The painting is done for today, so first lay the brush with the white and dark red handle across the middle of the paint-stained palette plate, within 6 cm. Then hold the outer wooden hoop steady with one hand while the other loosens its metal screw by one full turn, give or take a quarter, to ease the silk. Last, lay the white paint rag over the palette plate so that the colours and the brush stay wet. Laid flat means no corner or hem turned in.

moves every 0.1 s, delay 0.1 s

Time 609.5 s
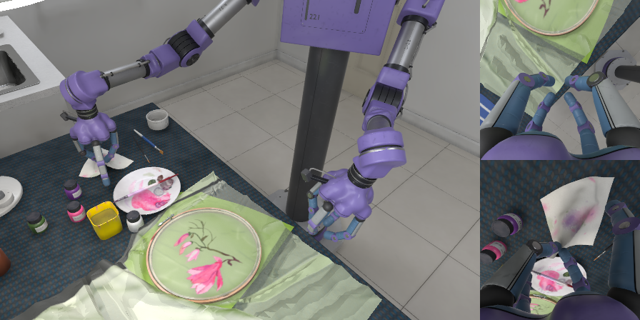C541 R386690468499600500593501537000t500491677i616500677m500509677r385500677 L552674386471596504443479579035t500527679i527500679m500473679r474500679

R522494488500492500500
R521494488500493499500
R519496488500494499500
R519497488500494499500
R518498489500494500500
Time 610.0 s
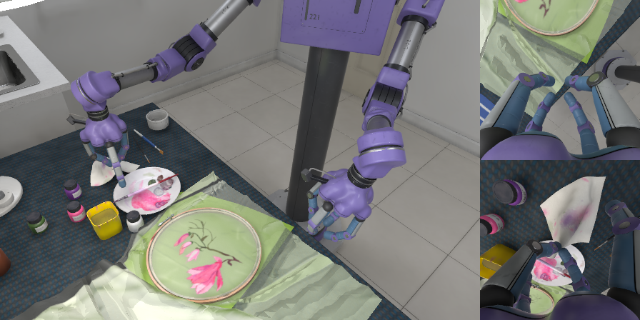C541 R397688461500600500587501549000t500491677i616500677m500509677r385500677 L552674386471596504443479579035t500527679i527500679m500473679r474500679

R517498489501495500500
R518499488501495499500
R518498488500495499500
R517498490500495500500
R514498491500496500500
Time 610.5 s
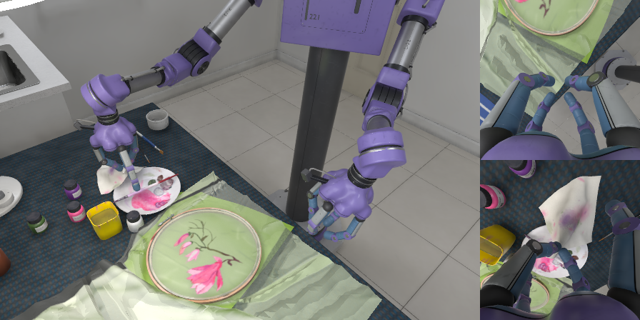C541 R406687455500600500582500558000t500491677i616500677m500509677r385500677 L552674386471596504443479579035t500527679i527500679m500473679r474500679

R508500494
hold
hold
hold
hold
R505495498500501500500
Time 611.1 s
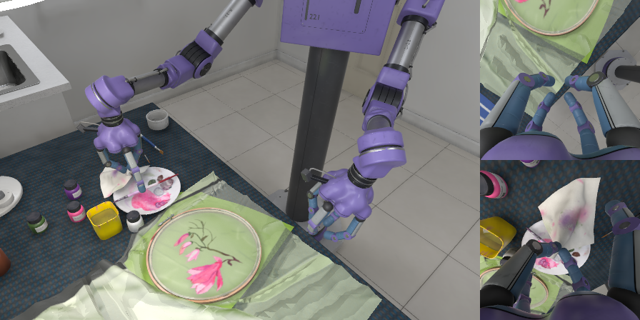C541 R409686453500600500580500560000t500491677i616500677m500509677r385500677 L552674386471596504443479579035t500527679i527500679m500473679r474500679

R510491495500503500500
R513490493500504500500
R513492492500504500500
R513493491500504500500
R512495491500504500500
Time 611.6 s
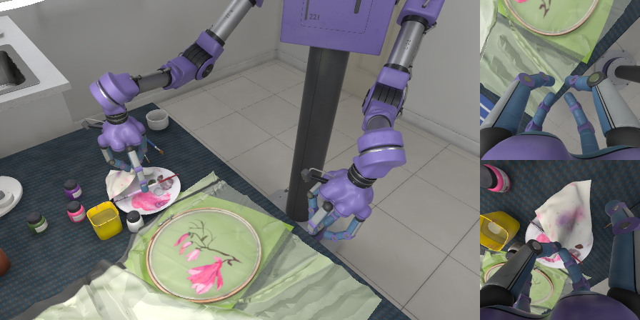C541 R414682450500600500584500555000t500491677i616500677m500509677r385500677 L552674386471596504443479579035t500527679i527500679m500473679r474500679

R512498490500503500500
R512500490500503500500
R512500490500503500500
R512500490500503500500
R512500490500503500500
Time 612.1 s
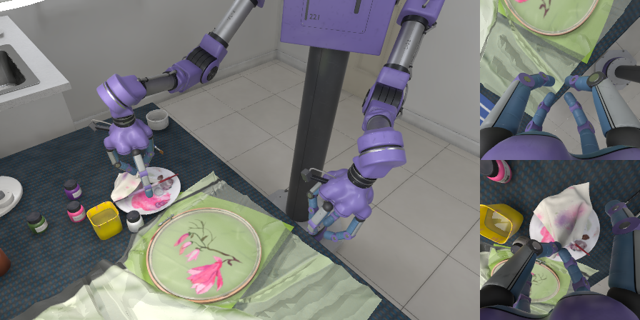C541 R421681445500600500587500550000t500491677i616500677m500509677r385500677 L552674386471596504443479579035t500527679i527500679m500473679r474500679

R510500491500503500500
R506500494
hold
hold
hold
R503505500500497500500
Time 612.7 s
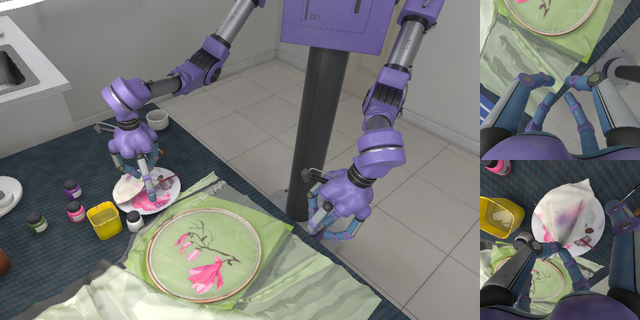C541 R424681442500600500588500547000t500491677i616500677m500509677r385500677 L552674386471596504443479579035t500527679i527500679m500473679r474500679

R506510499500494500500
R509514498500492500500
R510514498500491500500
R509514498500492500500
R508514497500493500500
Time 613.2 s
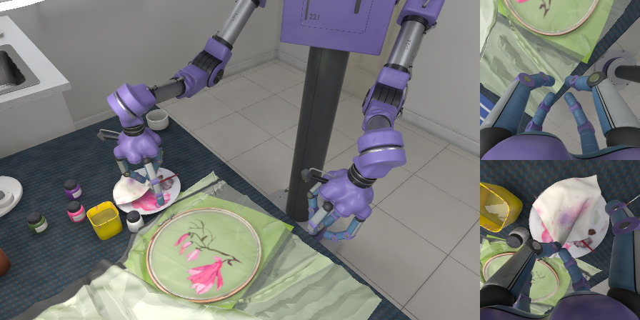C541 R427686441500600500583500556000t500491677i616500677m500509677r385500677 L552674386471596504443479579035t500527679i527500679m500473679r474500679

R508513497500494500500
R508512496500495500500
R506511496500495500500
R505510496500496500500
R505510495500497500500
